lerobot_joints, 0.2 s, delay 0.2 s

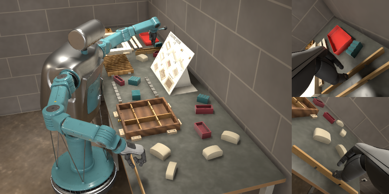R joints 112 76 -94 62 120 -63 -47, 572 -558 73, 7 4 -100, 90 44 8, 8, tips 15 30 125, 15 64 125, 7 44 74. L joints 98 80 -68 41 44 -92 77, 344 823 72, 2 -4 -100, 51 -86 5, 8, tips 15 -30 125, 15 -64 126, 6 -44 74. Torso joints 177. Base. Camera 841 -1465 978, -21 83 -52, 97 23 -2
{"right_j1.pos": 111.9, "right_j2.pos": 76.2, "right_j3.pos": -94.4, "right_j4.pos": 61.6, "right_j5.pos": 119.5, "right_j6.pos": -62.7, "right_j7.pos": -47.3, "right_grip.pos": 9, "right_thumb_x.pos": 14.8, "right_thumb_y.pos": 30.4, "right_thumb_z.pos": 124.6, "right_index_x.pos": 15.3, "right_index_y.pos": 63.6, "right_index_z.pos": 125.4, "right_middle_x.pos": 6.7, "right_middle_y.pos": 43.9, "right_middle_z.pos": 74.4, "left_j1.pos": 98.0, "left_j2.pos": 80.2, "left_j3.pos": -68.3, "left_j4.pos": 40.9, "left_j5.pos": 43.9, "left_j6.pos": -92.3, "left_j7.pos": 76.9, "left_grip.pos": 9, "left_thumb_x.pos": 15.2, "left_thumb_y.pos": -30.4, "left_thumb_z.pos": 124.7, "left_index_x.pos": 15.3, "left_index_y.pos": -63.8, "left_index_z.pos": 125.7, "left_middle_x.pos": 6.1, "left_middle_y.pos": -43.5, "left_middle_z.pos": 73.9, "t1.pos": 177.1, "forward.pos": 0.0, "left.pos": 0.0, "turn_left.pos": 0.0}

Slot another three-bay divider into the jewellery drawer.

{"right_j1.pos": 111.8, "right_j2.pos": 76.3, "right_j3.pos": -94.4, "right_j4.pos": 61.7, "right_j5.pos": 119.6, "right_j6.pos": -62.6, "right_j7.pos": -47.3, "right_grip.pos": 8, "right_thumb_x.pos": 15.0, "right_thumb_y.pos": 30.5, "right_thumb_z.pos": 124.6, "right_index_x.pos": 15.2, "right_index_y.pos": 63.4, "right_index_z.pos": 125.3, "right_middle_x.pos": 6.7, "right_middle_y.pos": 43.9, "right_middle_z.pos": 74.6, "left_j1.pos": 98.4, "left_j2.pos": 79.5, "left_j3.pos": -68.0, "left_j4.pos": 38.9, "left_j5.pos": 43.4, "left_j6.pos": -91.4, "left_j7.pos": 75.9, "left_grip.pos": 9, "left_thumb_x.pos": 15.2, "left_thumb_y.pos": -30.2, "left_thumb_z.pos": 124.7, "left_index_x.pos": 15.2, "left_index_y.pos": -63.6, "left_index_z.pos": 125.6, "left_middle_x.pos": 6.1, "left_middle_y.pos": -43.6, "left_middle_z.pos": 74.1, "t1.pos": 177.1, "forward.pos": -0.1, "left.pos": -0.2, "turn_left.pos": 0.0}
